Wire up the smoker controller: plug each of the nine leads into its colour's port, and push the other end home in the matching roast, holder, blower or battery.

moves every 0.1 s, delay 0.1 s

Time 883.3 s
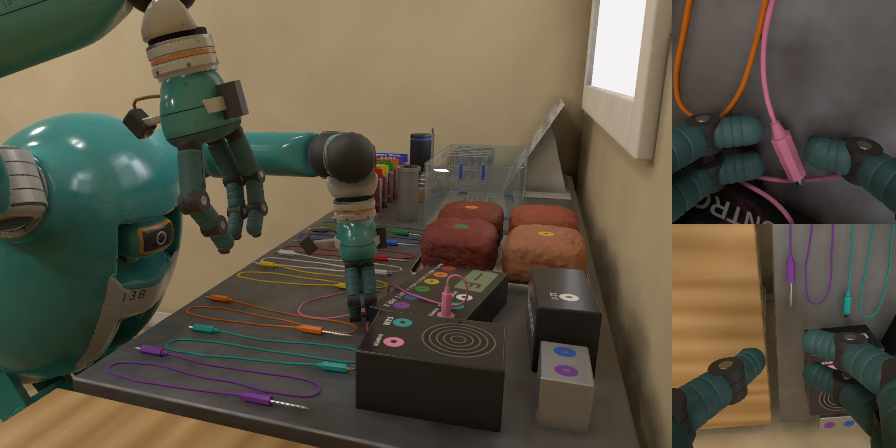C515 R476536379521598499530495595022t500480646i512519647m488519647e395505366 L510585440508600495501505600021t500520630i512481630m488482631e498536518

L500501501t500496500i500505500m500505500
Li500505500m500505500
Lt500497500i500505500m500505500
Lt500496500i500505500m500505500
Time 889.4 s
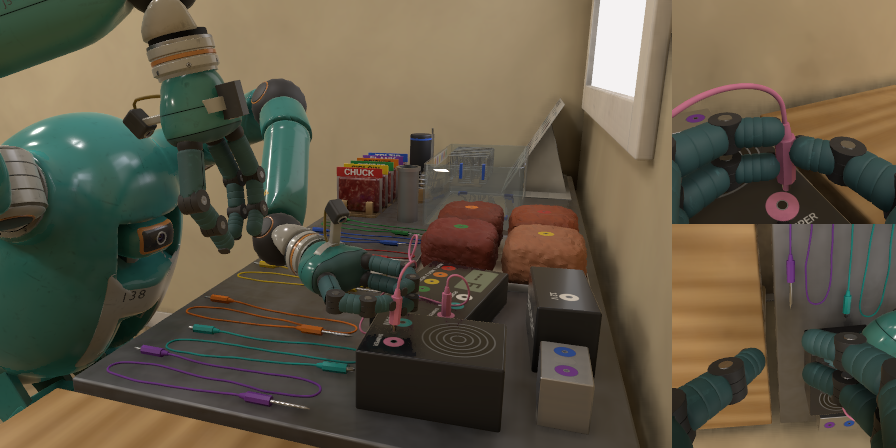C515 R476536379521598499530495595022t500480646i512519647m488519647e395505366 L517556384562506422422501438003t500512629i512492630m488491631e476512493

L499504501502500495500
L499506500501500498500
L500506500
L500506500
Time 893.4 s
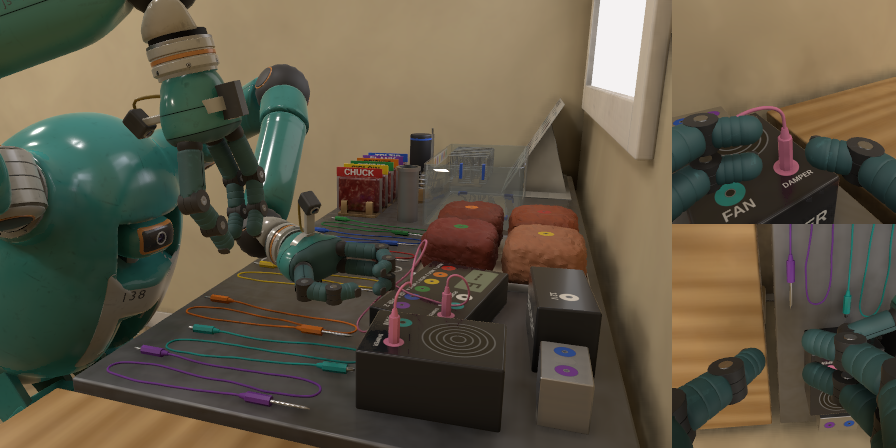C515 R476536379521598499530495595022t500480646i512519647m488519647e395505366 L510555392563505422422508438023t500520630i512480630m488480630e477505498

L478501520494513508500
L480505519492519512500
L482506518492522513500
L484506515494524514500
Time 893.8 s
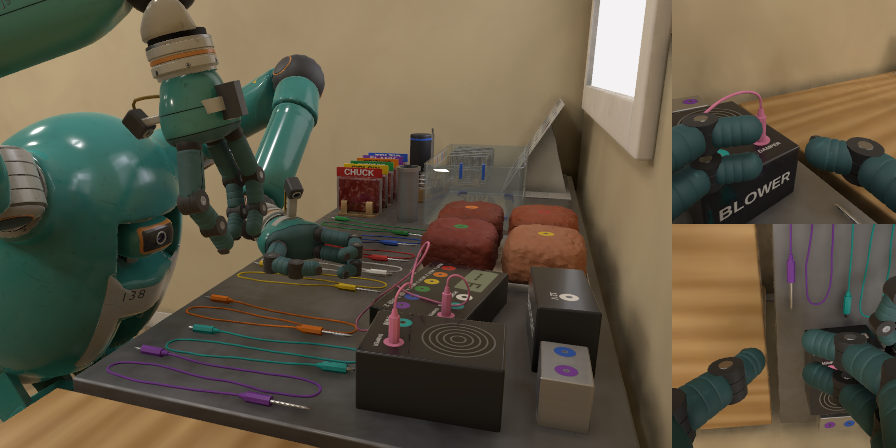C515 R476536378521598499530494595022t500480646i512519647m488519647e395505366 L498553403547504412412494452023t500520630i512480630m488481630e485502510

L484505513496525514500
L485505513499525514500
L485505512502525514500
L489505510504521512500e516531533
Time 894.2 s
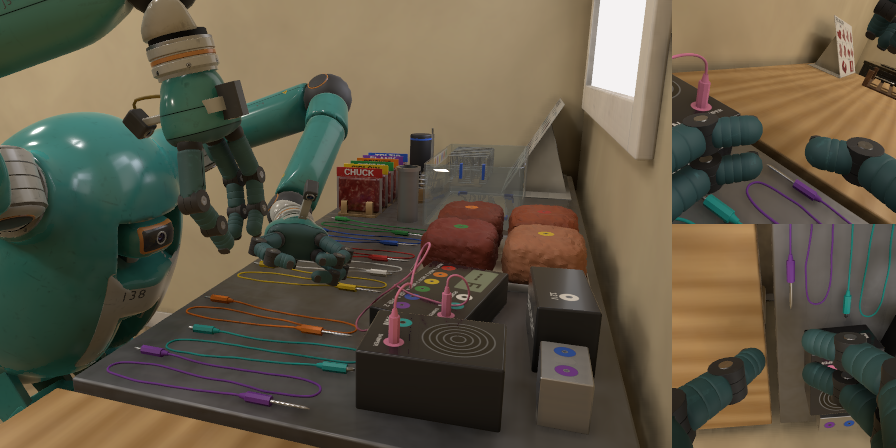C515 R476536379521598499530495595022t500480646i512519647m488519647e395505366 L490555409512505401405472487023t500520630i512480630m488481630e497511528

L495504507505513508500e510524522
L497503504505508505500e507520514
L495501503504507504500e505523512
L495503504504507504500e506532512
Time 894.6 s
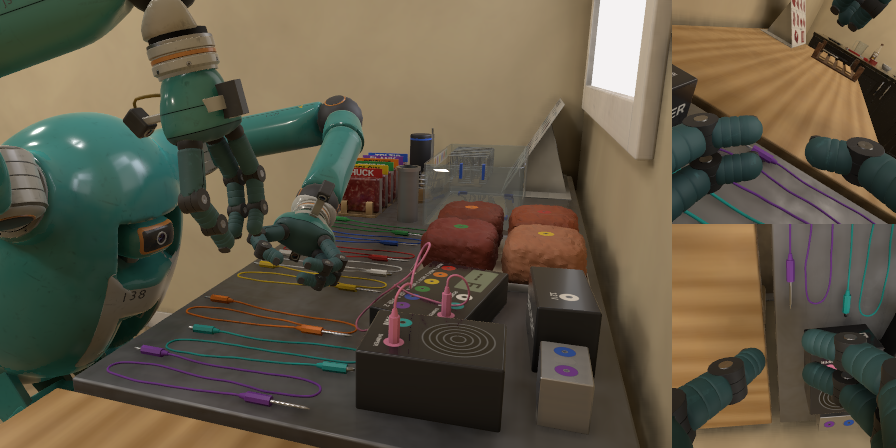C515 R476536379521598499530495595022t500480646i512519647m488519647e395505366 L486556412489511401409460506023t500520630i512480630m488481630e502522539

L494501502504507504500
L495501503505507504500
L494503507512509507500
L491502510518511510500
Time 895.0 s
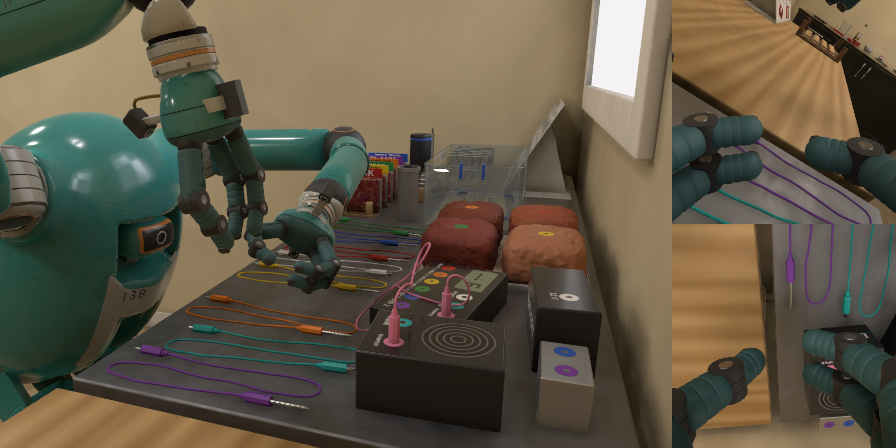C515 R476536379521598499530495595022t500480646i512519647m488519647e395505366 L483557413477517404413453512023t500520630i512480630m488481630e504541544

L484500509522511510500
L483500509525507509500
L484501508527502507500
L486502507528499506500
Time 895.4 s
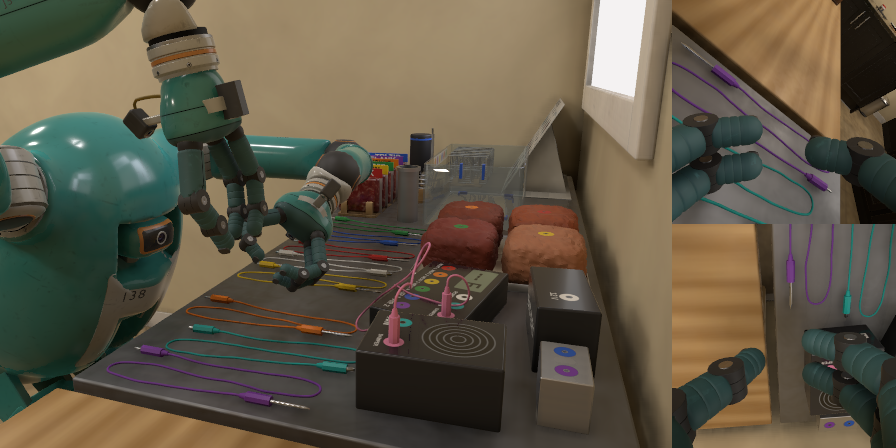C515 R476536379521598499530495595022t500480646i512519647m488519647e395505366 L477558418461541418422437506023t500520630i512480630m488481630e503541541

L486502506528495504500
L486502506528492503500
L487503506527490502500
L486504505526488500500
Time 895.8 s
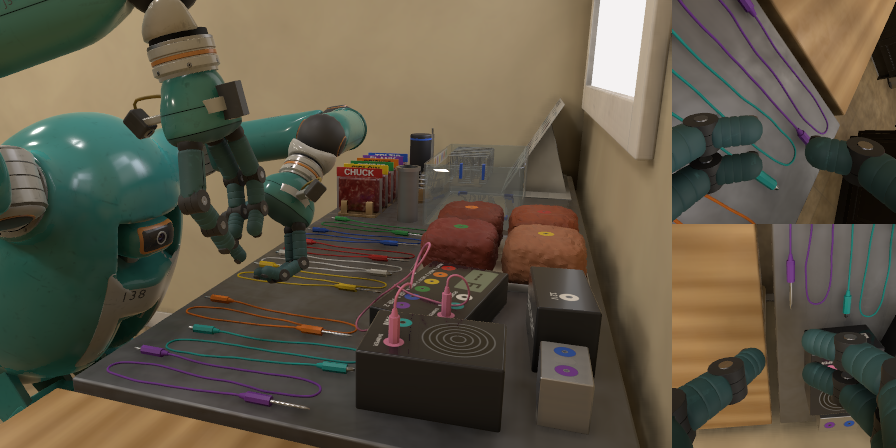C515 R476536379521598499530495595022t500480646i512519647m488519647e395505366 L471560421461569439428436473023t500520630i512480630m488481630e501523532

L486505504524486499500e481464473
L486506504524485498500
L487507504523484498500
L487509503522483497500
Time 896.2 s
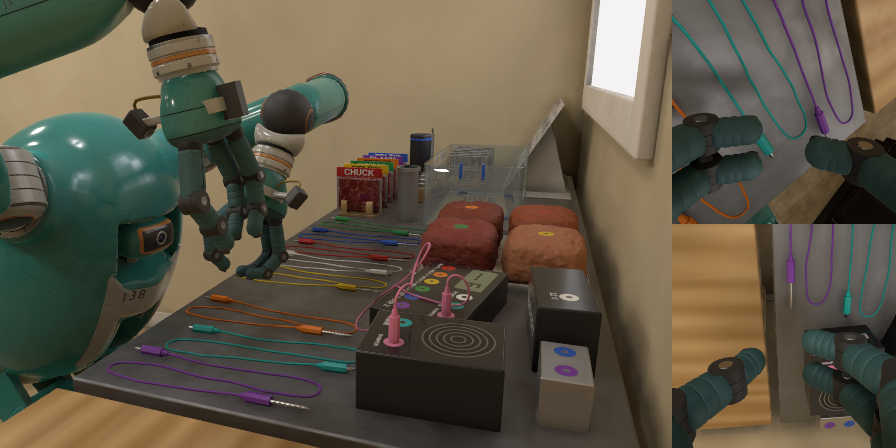C515 R476536379521598499530495595022t500480646i512519647m488519647e395505366 L465563424472588462437453438023t500520630i512480630m488481630e493508520

L487512502522482495500
L487514502521482494500
L488517501519483494500
L490519500517484494500
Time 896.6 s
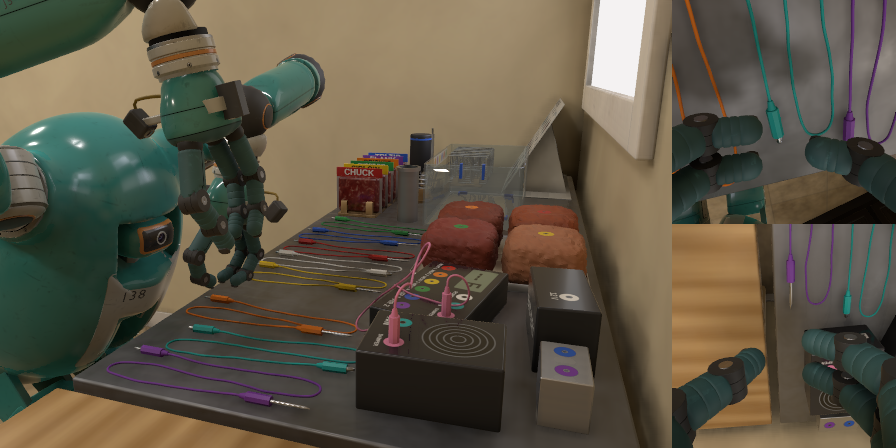C515 R476536379521598499530495595022t500480646i512519647m488519647e395505366 L459568426484598487456482412023t500520630i512480630m488481630e482501506

L493520500513487494500
L496519500508491495500
L498512500504496497500
hold
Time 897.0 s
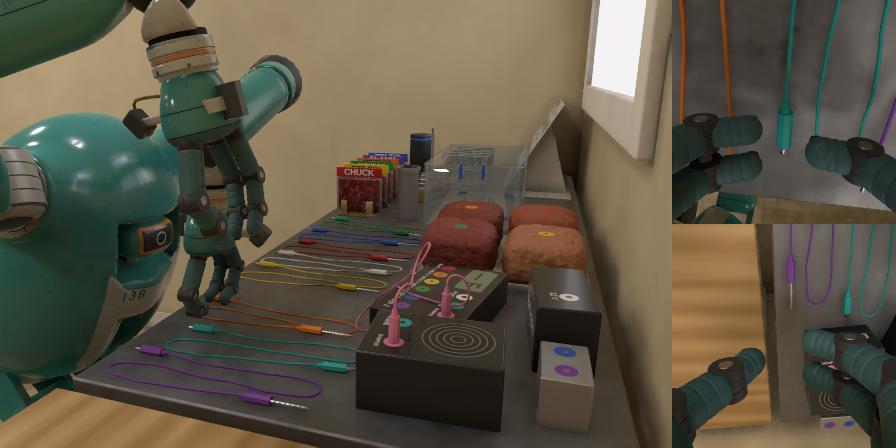C515 R476536378521598499530495595022t500480646i512519647m488519647e395505366 L456576426493600504473502404023t500520630i512480630m488481630e473502495

L500500500
L500499500500500500500
hold
L500500500
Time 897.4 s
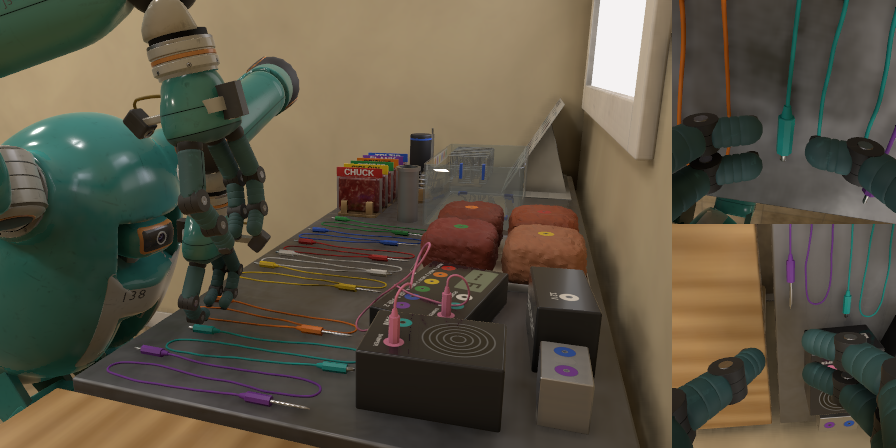C515 R476536379521598499530495595022t500480646i512519647m488519647e395505366 L456577426494600507475505403023t500520630i512480630m488481630e473503495

L499503500
L499505500
L499506501
L499505501
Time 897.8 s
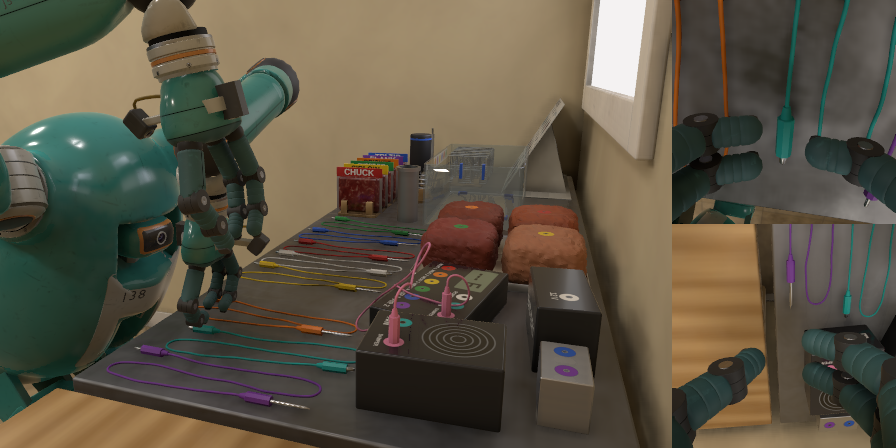C515 R476536379521598499530495595022t500480646i512519647m488519647e395505366 L456578426494600507475505403023t500520630i512480630m488481630e473503494

L498505500
L498505500500501500500
L499506501
L500505501e498499498
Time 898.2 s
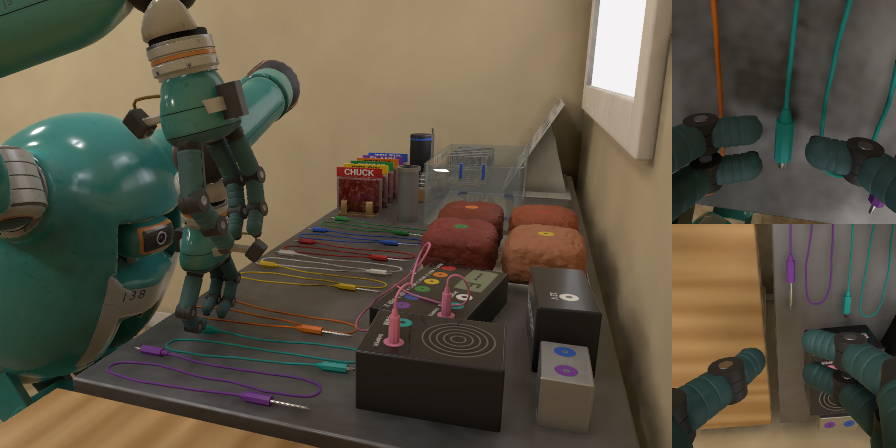C515 R476536379521598499530495595022t500480646i512519647m488519647e395505366 L455581426494600507475505403023t500520630i512480630m488481630e473504494

L500505500
L500504500
L500504500
L500504500
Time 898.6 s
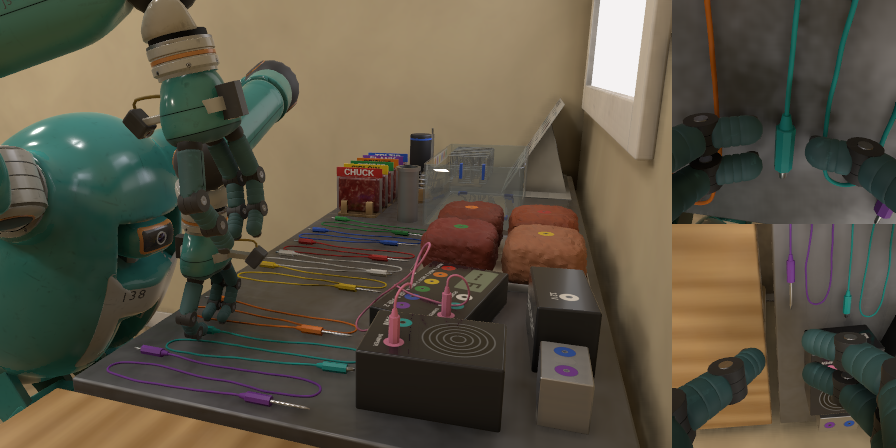C515 R476536379521598499530495595022t500480646i512519647m488519647e395505366 L455583427494600507474505403023t500520630i512480630m488481630e473504494

L500505500
L499505500
L499505500
L500505500
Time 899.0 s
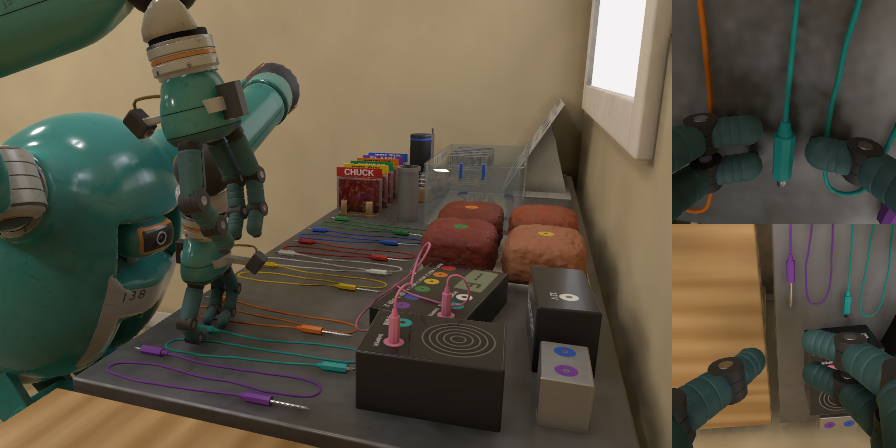C515 R476536379521598499530495595022t500480646i512519647m488519647e395505366 L455585426494600507475505403023t500520629i512480630m488481630e473505493

L500499500
hold
hold
hold
hold
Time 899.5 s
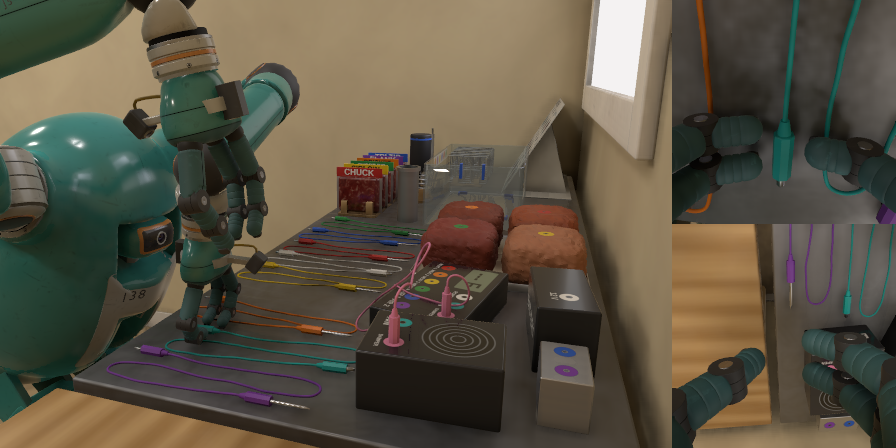C515 R476536379521598499530495595022t500480646i512519647m488519647e395505366 L455585426494600507474505403023t500520629i512480630m488481630e473505493

hold
L500501501t500494500i500505500m500505500
L501501501500501500500
Li500505500
Lt500497500i500505500m500505500
Lt500498500i500505500m500505500
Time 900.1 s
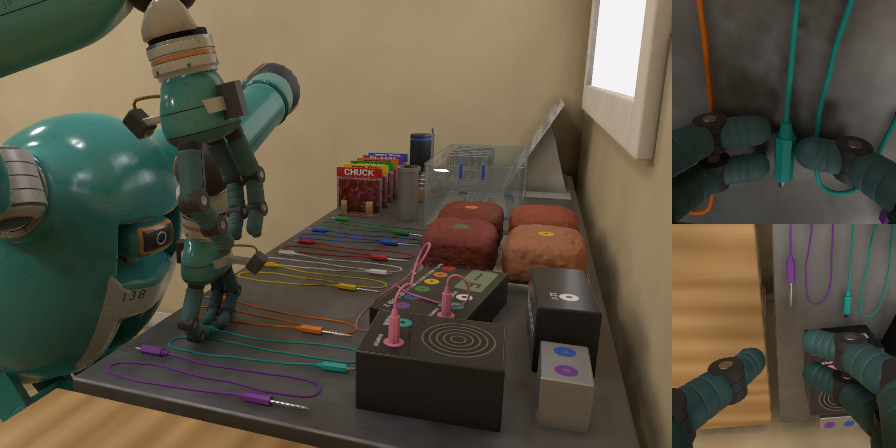C515 R476536379521598499530495595022t500480646i512519647m488519647e395505366 L455585427494600507474505404013t500515629i512485630m488485630e473505493

Lt500498500i500505500
Lt500497500i500505500m500505500
Lt500501500i500505500m500500501
Lt500498499i500503499m500503499
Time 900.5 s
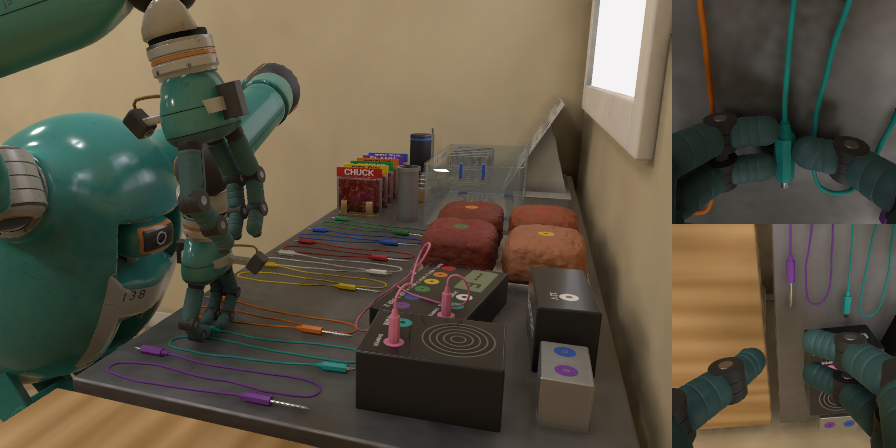C515 R476536379521598499530495595022t500480646i512519647m488519647e395505366 L455585427494600507474505404006t500513629i512490631m488489631e473505493

Lt500489493i500509494m500509494
Lt500482487i500514490m500515490
Lt500480486i500516489m500517490
L501498500
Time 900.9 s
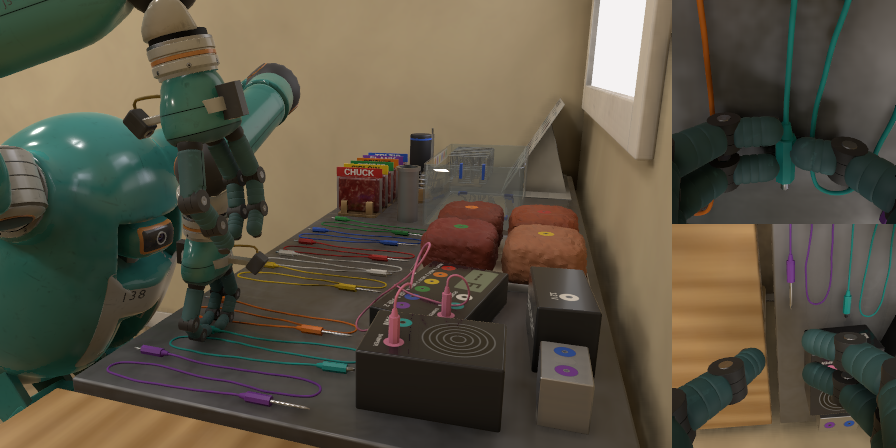C515 R476536379521598499530495595022t500480646i512519647m488519647e395505366 L455585427495600507474505404004t500512628i512491630m488490630e473505493

L506487503
L514475506499501498500t500481486i500517489m500517490
L526470509495503495500
L536471509490506492500
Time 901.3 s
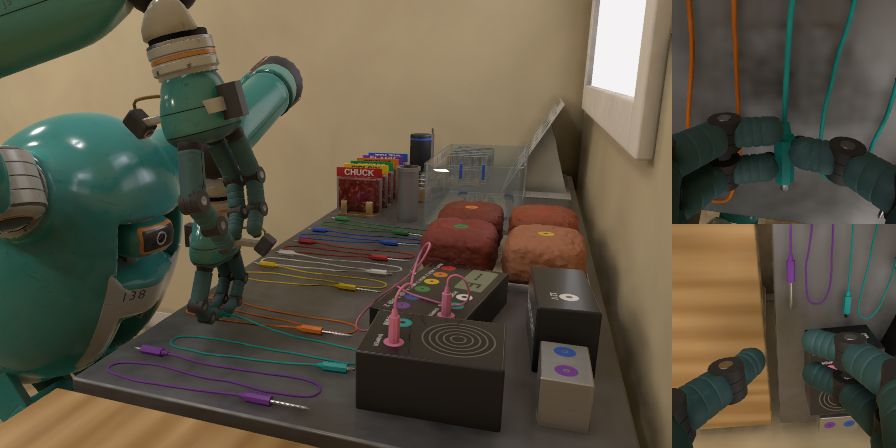C515 R476536378521598499530495595022t500480646i512519647m488519647e395505366 L460578428497600505472504404003t500511629i512492631m488490630e474502496

L540475509486509489500
L539479508483510487500
L536482506482512488500
L533483505482515489500e514489542
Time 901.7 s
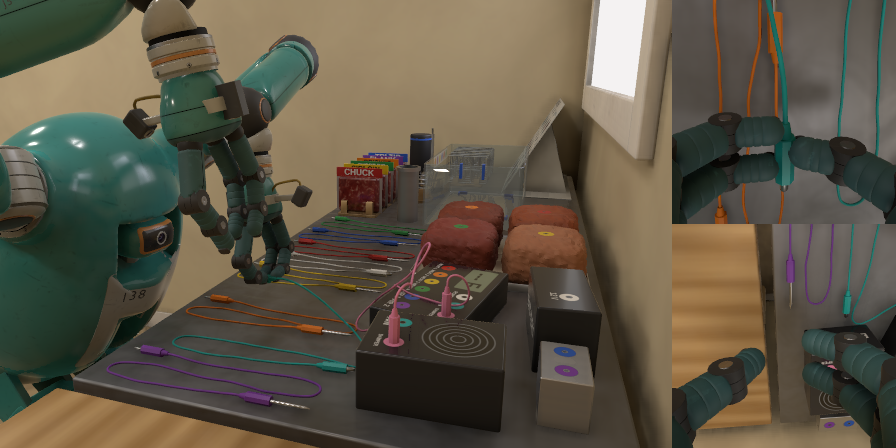C515 R476536379521598499530495595022t500480646i512519647m488519647e395505366 L475568431511598486461491408003t500511629i512492631m488490630e480493512

L530486504482518492500e517498543
L527488504483520496500
L526490503483522498500
L526491503483523498500
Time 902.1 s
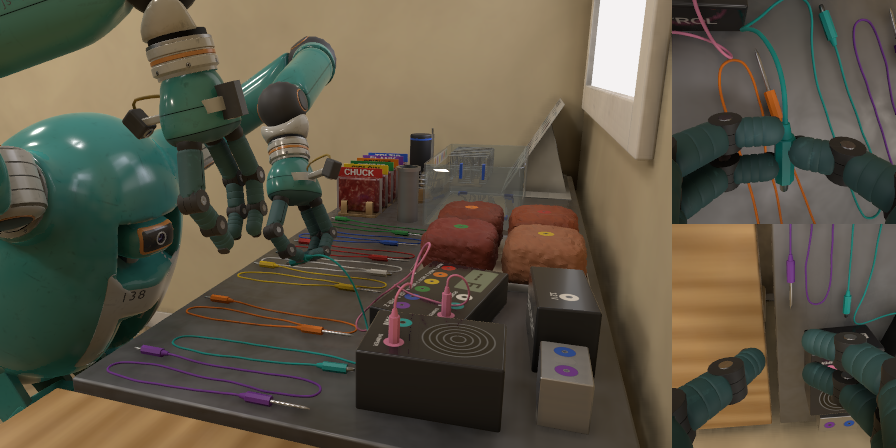C515 R476536379521598499530494595022t500480646i512519647m488519647e395505366 L490561433513587453434472430003t500511629i512492631m488490630e488492531

L525491502483522498500
L525491502483522499500
L526492502482521498500
L527492502480519498500
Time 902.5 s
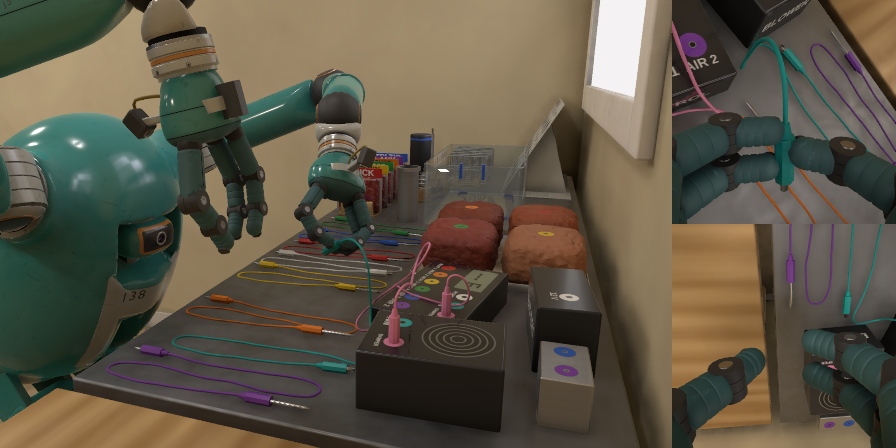C515 R476536379521598499530495595022t500480646i512519647m488519647e395505366 L500557433497574433417461461003t500511629i512492631m488490630e498508548

L528492501477516497500
L529493501475513495500
L531494500475506493500
L532495499475499491500
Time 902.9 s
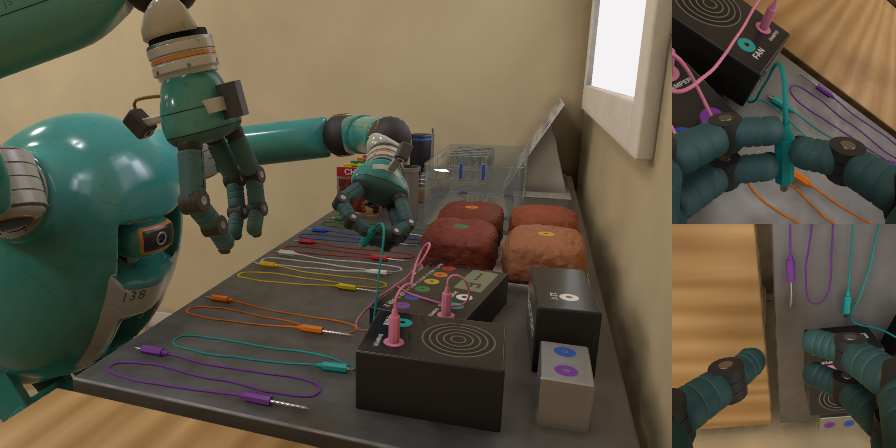C515 R476536379521598499530495595022t500480646i512519647m488519647e395505366 L514552434482544412409460499003t500511629i512492631m488490630e503530556

L532498498478492488500
L531501496483486487500
L525503494489485488500
L519507492494486489500
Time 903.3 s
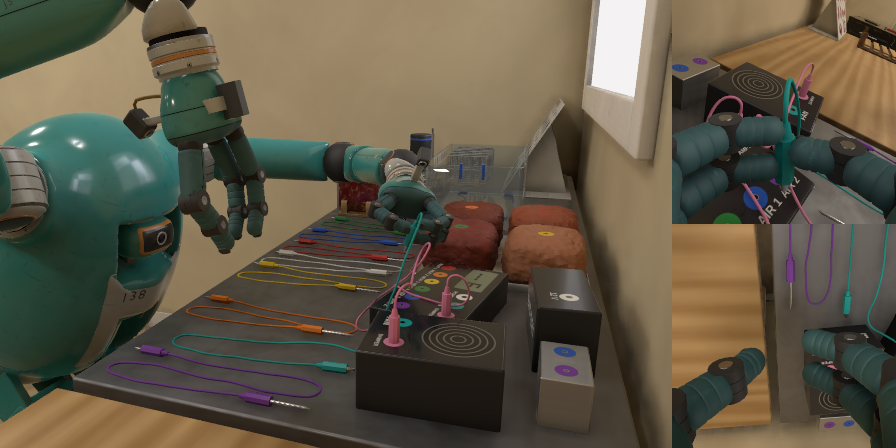C515 R476536379521598499530495595022t500480646i512519647m488519647e395505366 L528551432501519402403476495003t500511629i512492631m488490630e503546560

L515508490496486490500
L511508488497488491500e501448484
L511508488499490492500e499454476
L511510488500489492500e498467472
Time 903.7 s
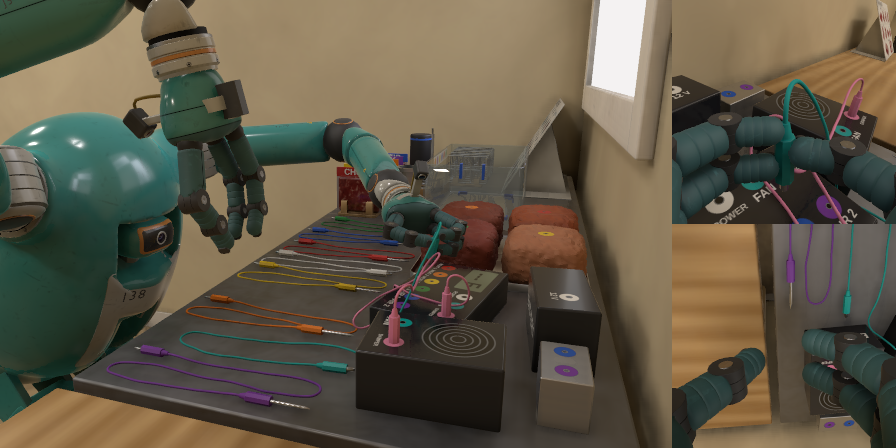C515 R476536379521598499530495595022t500480646i512519647m488519647e395505366 L534554428521512403403490478003t500511629i512492631m488490630e503533557

L511510486500489492500e498478469
L510509482500491492500
L508508482501493493500
L504503490501496496500
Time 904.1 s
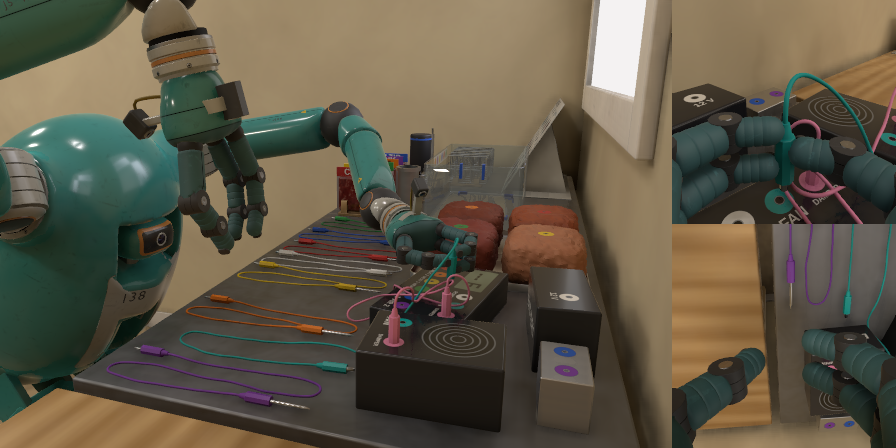C515 R476536379521598499530495595022t500480646i512519647m488519647e396506366 L539558421536508407407501464003t500511629i512492631m488490630e503524544

hold
hold
L500500500
L502500500
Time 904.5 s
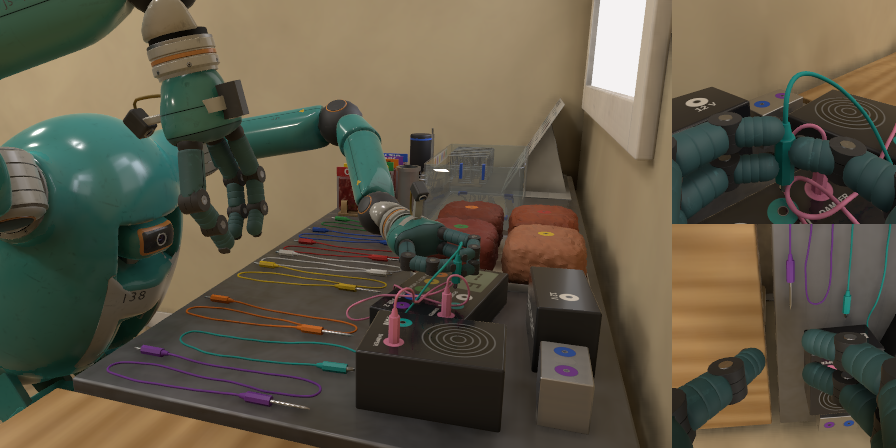C515 R476536379521598499530495595022t500480646i512519647m488519647e396506366 L540558419538508408408504462003t500511629i512492631m488490630e502523540

L506500503
L509501505
L507502504
L504502502
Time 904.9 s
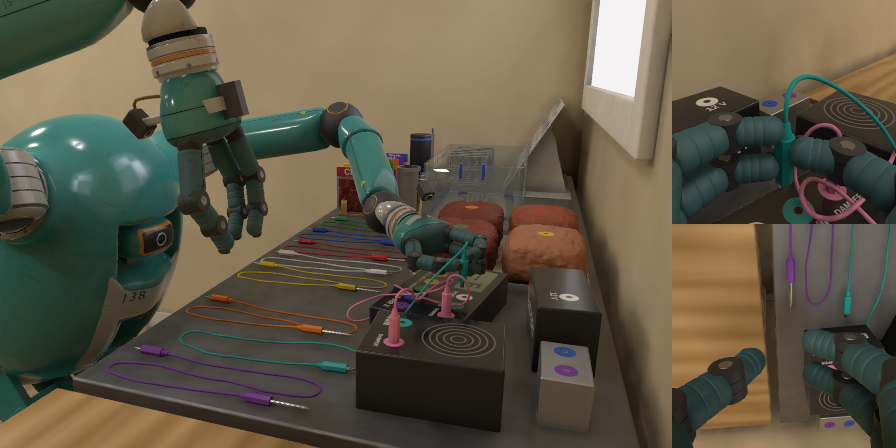C515 R476536379521598499530495595022t500480646i512519647m488519647e396506366 L543559421538508408408504462003t500511629i512492631m488490630e502524541

L502501501
hold
hold
L496503500498500499500
L491506500497500499500
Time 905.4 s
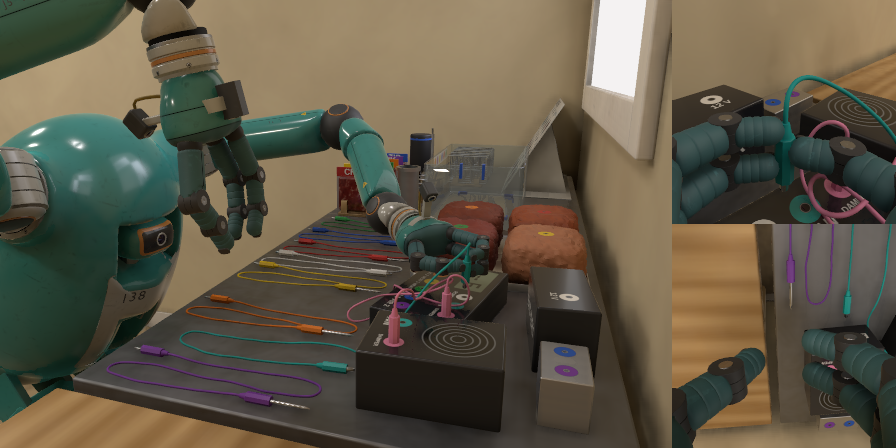C515 R476536379521598499530495595022t500480646i512519647m488519647e396506366 L544559421538508408408504462003t500511629i512492631m488490630e503525542

L489508499496500499500
L490508499496500499500
L494507499498500499500
L498505500
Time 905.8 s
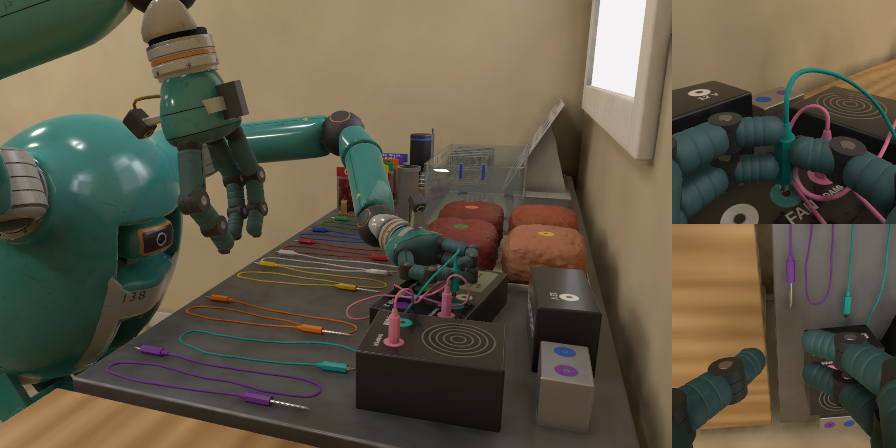C515 R476536379521598499530495595022t500480646i512519647m488519647e396506366 L540562421538502408408503462003t500511629i512492631m488490630e503529542

L500504500
L500503500
hold
hold
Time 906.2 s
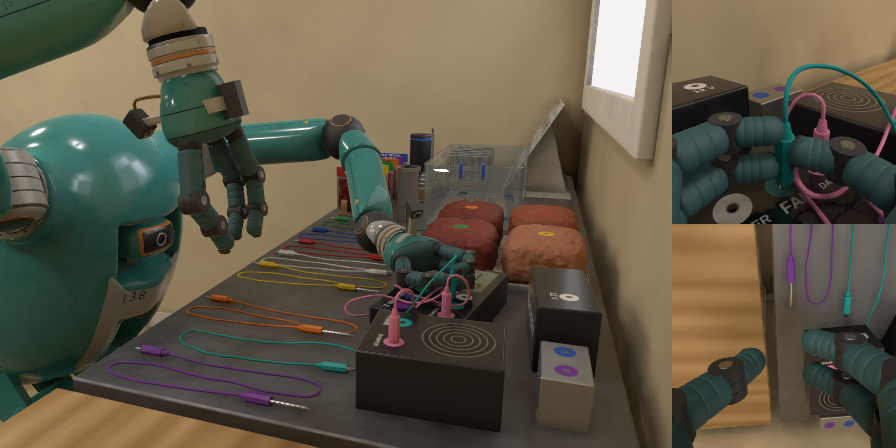C515 R476536379521598499530495595022t500480646i512519647m488519647e396506366 L539564421538502408408504462003t500511629i512492631m488490630e503530541

L498500498
L497500496
L496500495
L496499495
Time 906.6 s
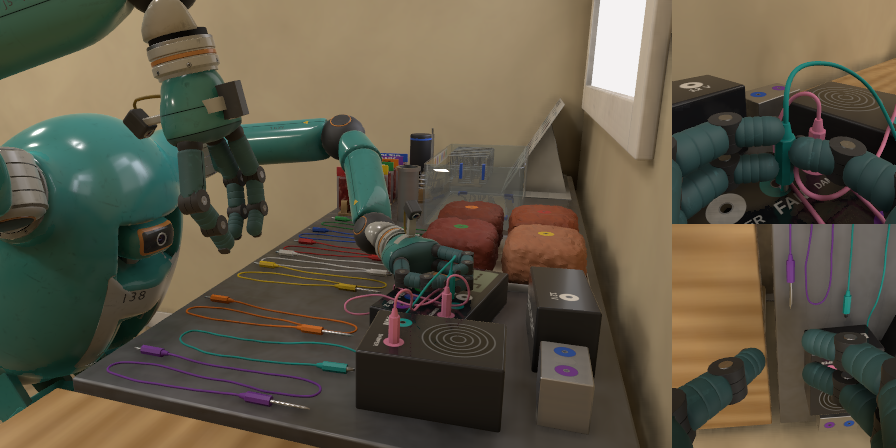C515 R476536379521598499530495595022t500480646i512519647m488519647e396506366 L538564420538502408408503462003t500511629i512492631m488490630e503530541

L496499495
L496500495
L496501495
L497501496
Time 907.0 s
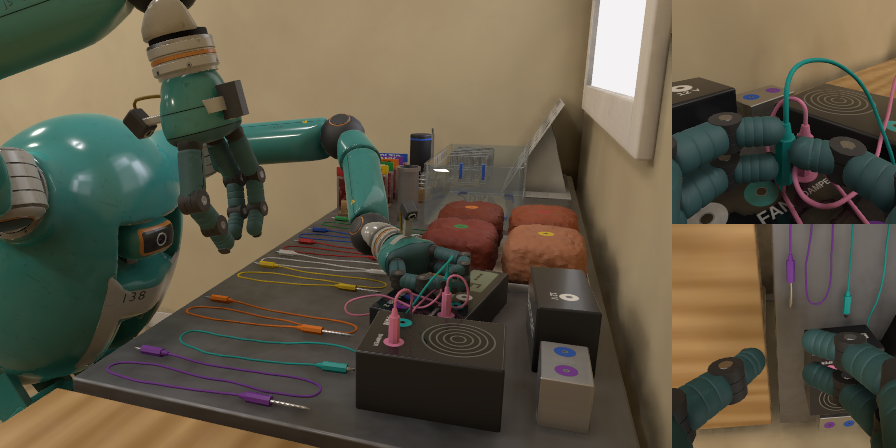C515 R476536379521598499530495595022t500480646i512519647m488519647e396506366 L537564418538502408408504462003t500511629i512492631m488490630e503530538

L498500497
L500499499
L502496502
L506492504
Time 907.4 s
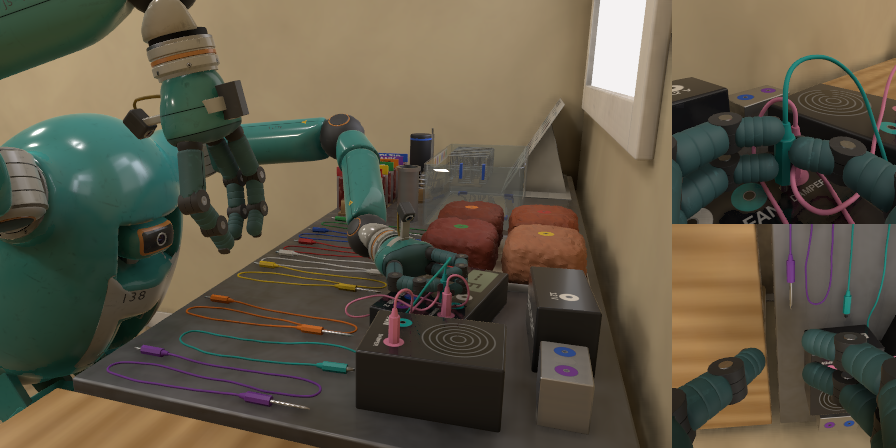C515 R476536379521598499530495595022t500480646i512519647m488519647e396506366 L536564416538502408408504462003t500511629i512492631m488490630e503530537

L510489506
L512488508
L508492506
hold
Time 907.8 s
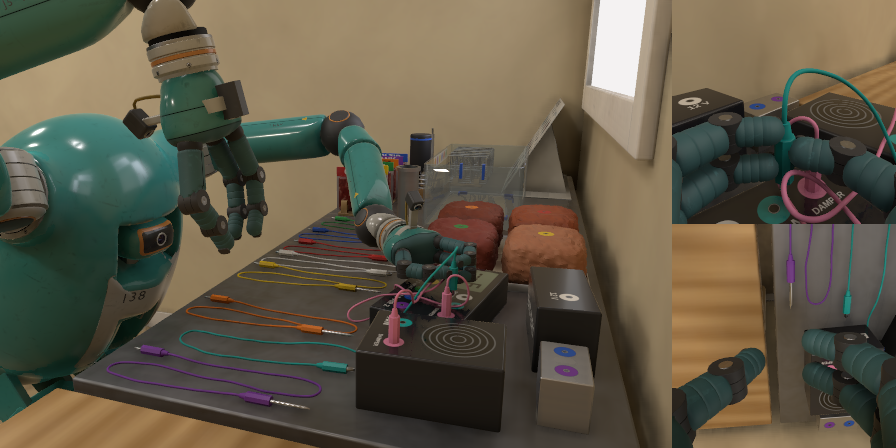C515 R476536379521598499530495595022t500480646i512519647m488519647e396506366 L539560419538502408408503462003t500511629i512492631m488490630e503528540

L501500500
hold
L500501500
L500505499
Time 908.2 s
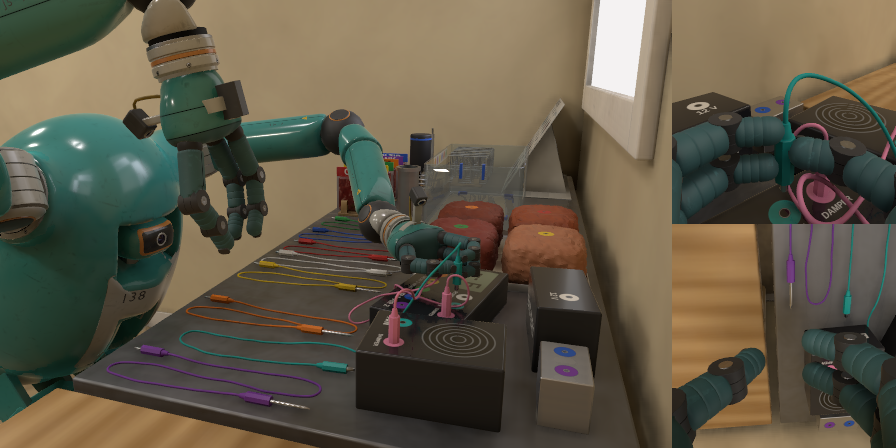C515 R476536379521598499530495595022t500480646i512519647m488519647e396506366 L540559420538502408408504462003t500511629i512492631m488490630e503528541

L499509499
L500510499
L500508500
L500506500
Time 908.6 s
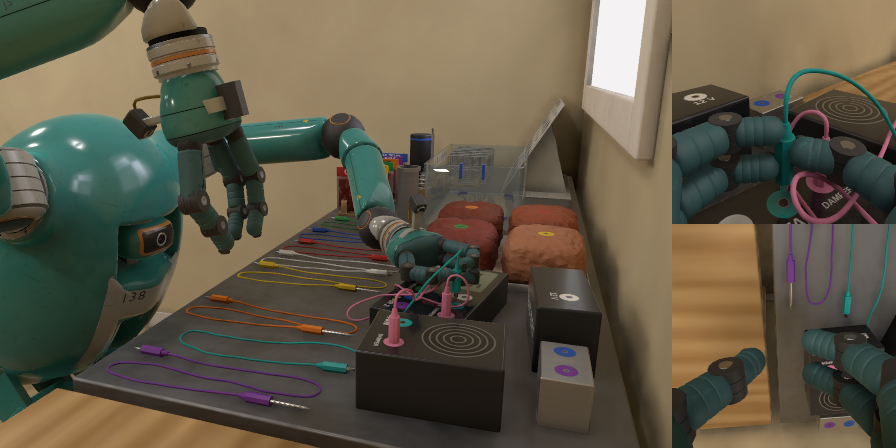C515 R476536379521598499530495595022t500480646i512519647m488519647e396506366 L540562419538502408408504462003t500511629i512492631m488490630e503530540

L500505500
L500505500
L500505500
L500504500
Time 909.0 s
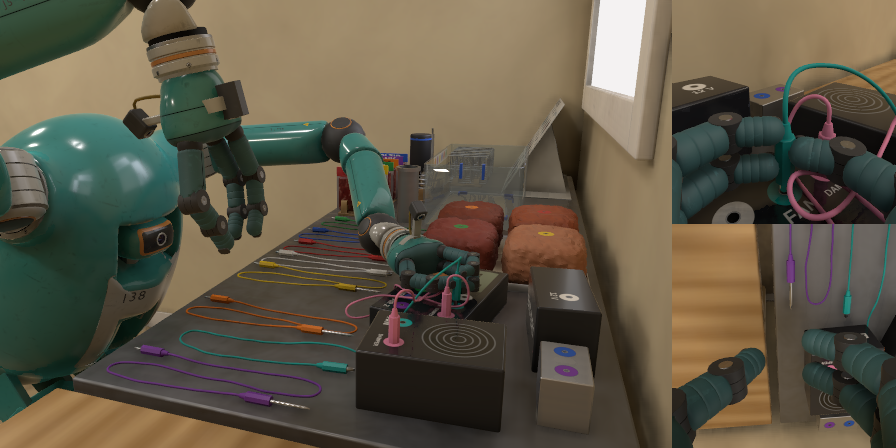C515 R476536379521598499530495595022t500480646i512519647m488519647e396506366 L540564419538502408408504462003t500511629i512492630m488490630e503532540

hold
hold
hold
hold
hold
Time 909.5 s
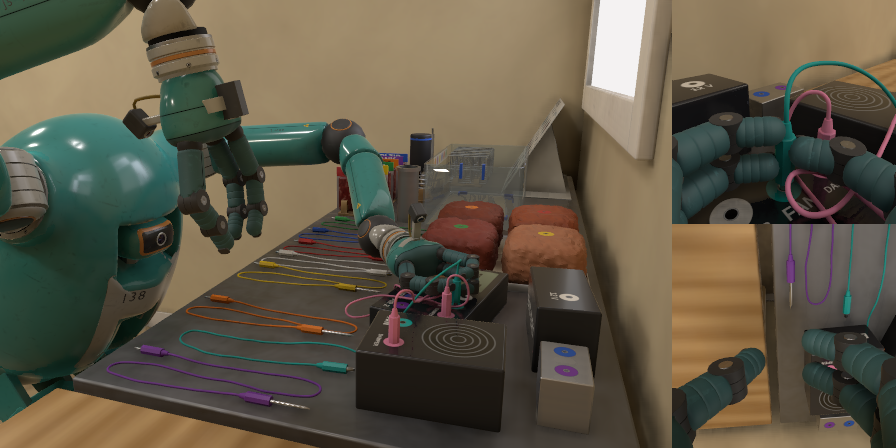C515 R476536379521598499530495595022t500480646i512519647m488519647e396506366 L540565419538502408408504462003t500511629i512492630m488490630e503532540

L500506501501500501500t500480485m500518489
L500511501502500501500
L500516502503500501500
L499520502503500501500
L499521502503500502500e500505496
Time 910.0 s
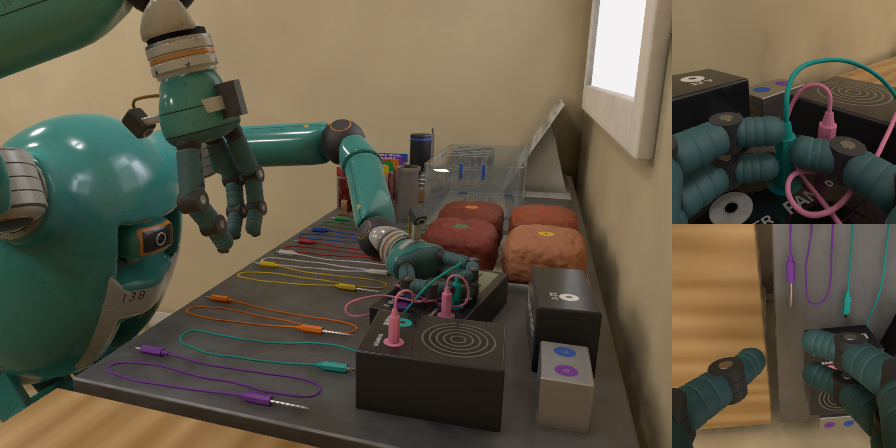C515 R476536379521598499530495595022t500480646i512519647m488519647e396506366 L540566419539503408408504461003t500511629i512492630m488491631e503533540

L499526502504501502500e500506496
L499527502504501502500e500508499
L499526502
L499520502503501502500
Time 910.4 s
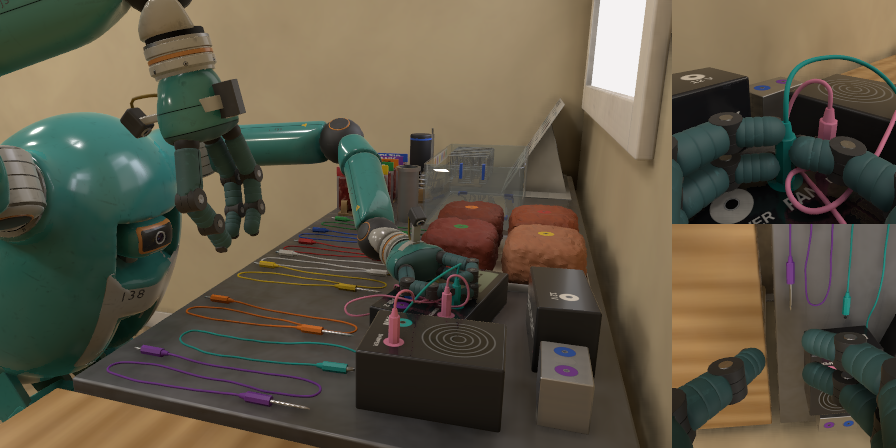C515 R476535379521598499530495595022t500480646i512519647m488519647e395505366 L540566419539503408408504461003t500511629i512492630m488491631e503532539

L499514501502501502500
L500507500500500501500
L500501500499500500500
L500500500
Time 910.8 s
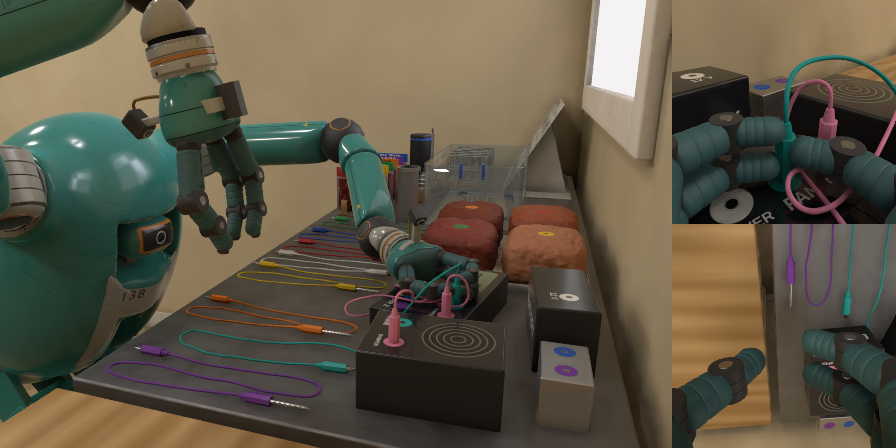C515 R476536379521598499530495595022t500480646i512519647m488519647e395505366 L540566419539503408408504461003t500511629i512492630m488491631e503532539

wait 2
Lt500482486i500514490m500516490
Lt500492494i500505496m500506495
Lt500504500i500493499m500495499
Lt500509502i500489501m500490500
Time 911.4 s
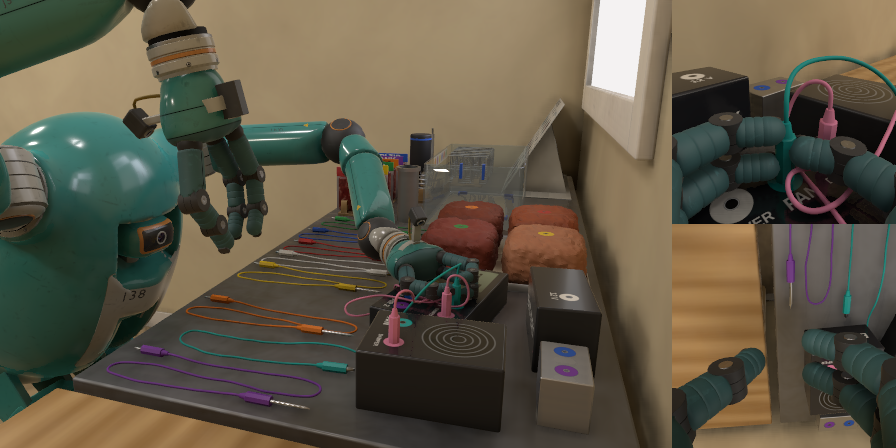C515 R476536379521598499530495595022t500480646i512519647m488519647e395505366 L540566419539503408408504462003t500512629i512492630m488491631e503532540

Lt500510502i500488501m500490501
Lt500508500i500491501m500492501
Lt500503499i500496500m500497500
Lt500500499i500499500
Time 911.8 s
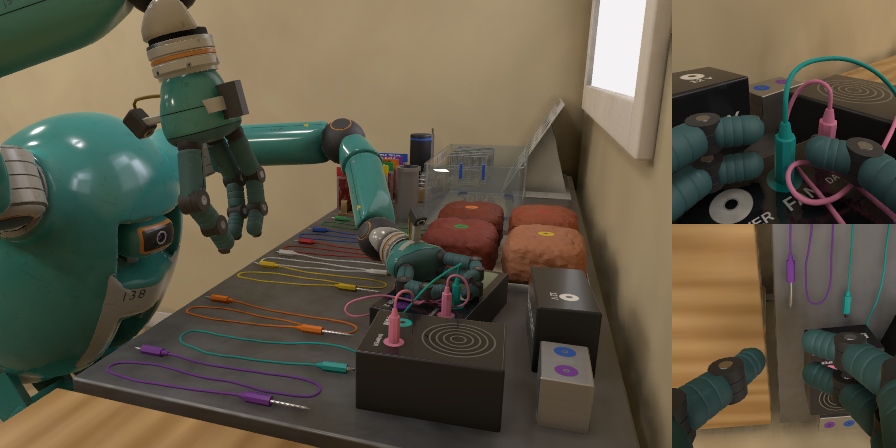C515 R476536379521598499530495595022t500480646i512519647m488519647e395505366 L540566419538503408408504462022t500521631i512481631m488481631e503532540

Li500501500m500501500
Lt500499500
L499497502
L497491506
L495483512
L492477519
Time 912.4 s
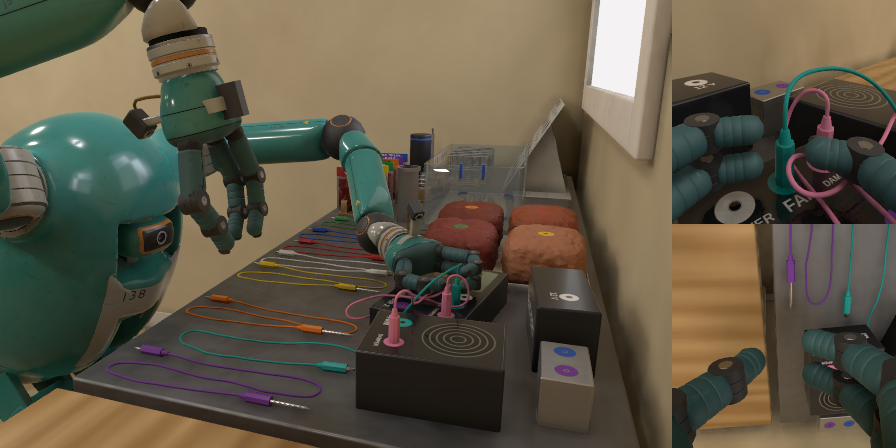C515 R476536379521598499530495595022t500480646i512519647m488519647e395505366 L539564421539503408408504462022t500520630i512481631m488481631e503530541

L491475520
L492478517
L495485511
L498494505
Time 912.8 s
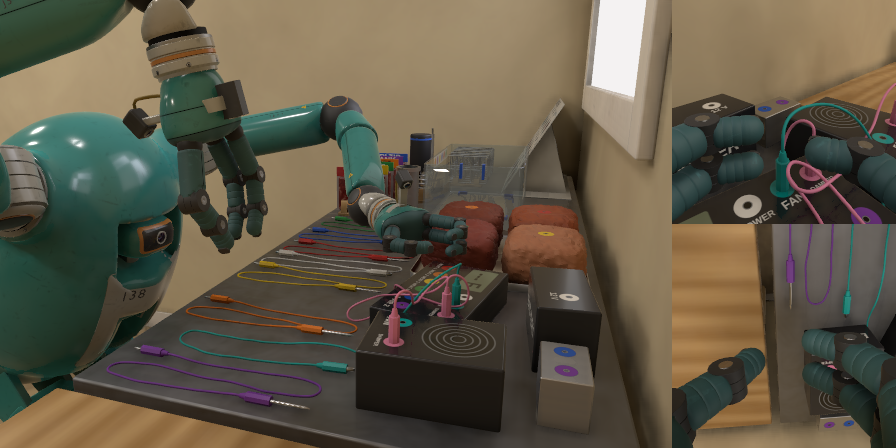C515 R476536379521598499530495595022t500480646i512519647m488519647e395505366 L536554429539503408408504461022t500520630i512481631m488481631e502521550

hold
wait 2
Rt500498501i500503501m500503501
Rt500484504i500516504m500516504
Rt500465505i500535505m500535505
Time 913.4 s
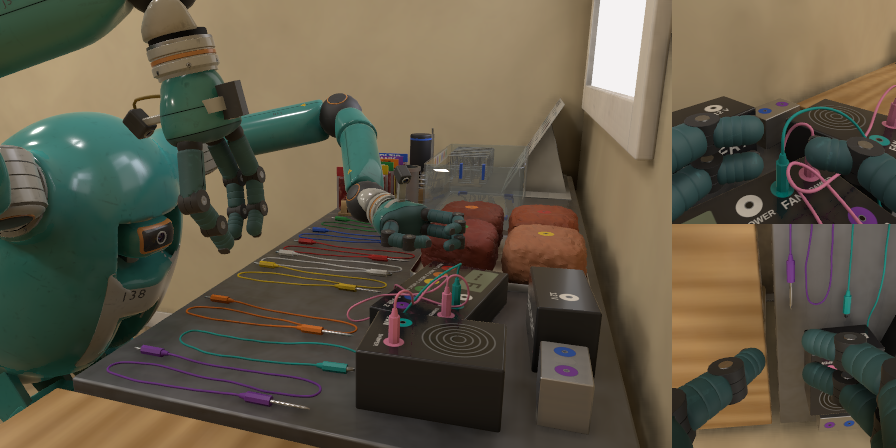C515 R476536379521598499530495595023t500479646i512519647m488519647e395505366 L536553430539503408408504462022t500520630i512481631m488481631e502520551

Rt500456501i500543501m500543501
Rt500461496i500541496m500541496
hold
Rt500487496i500514496m500514496
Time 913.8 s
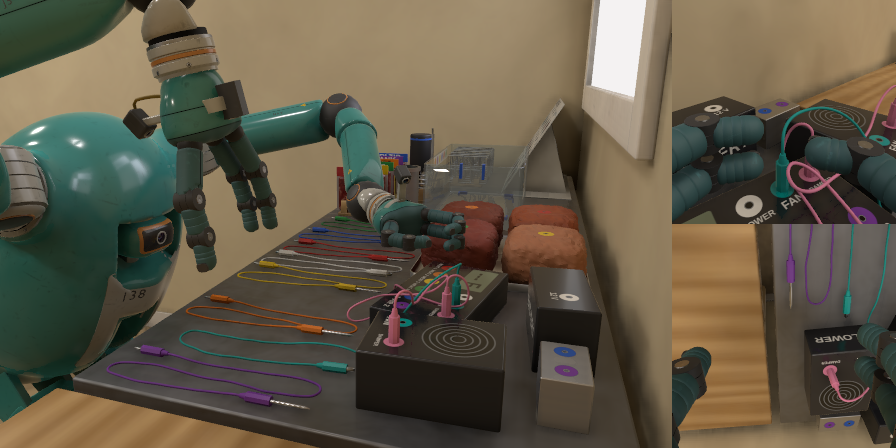C515 R476536379521598499530495595104t500438649i512560650m488560650e395505366 L536553430539503408408504462022t500520630i512481631m488481631e502520551

hold
hold
hold
hold
